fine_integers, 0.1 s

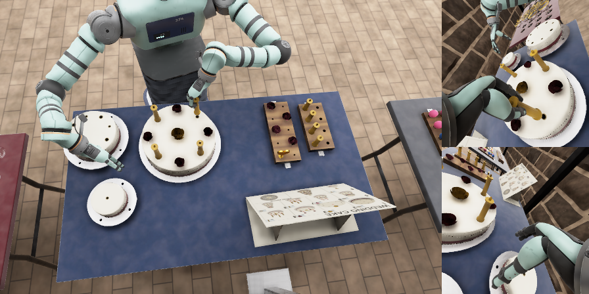R 550 -363 194, -7 11 -99, 81 59 1, 81, tips 13 -10 103, 18 89 104, 3 90 105. L 432 -8 204, -1 0 -100, -51 86 0, 11, tips 12 -27 105, 19 -49 106, 3 -52 105. Base. Camera 991 -172 1117, -35 19 -92, 37 93 5
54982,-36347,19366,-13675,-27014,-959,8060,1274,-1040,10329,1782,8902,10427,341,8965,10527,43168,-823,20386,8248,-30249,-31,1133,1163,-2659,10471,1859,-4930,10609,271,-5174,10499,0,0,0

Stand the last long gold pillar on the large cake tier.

55012,-36356,19404,-13679,-27025,-946,8060,1258,-1031,10331,1785,8896,10429,337,8961,10529,43044,-906,19209,8258,-30254,-24,27,1400,-4493,9804,1701,-3656,10113,330,-4581,10238,-12,0,3
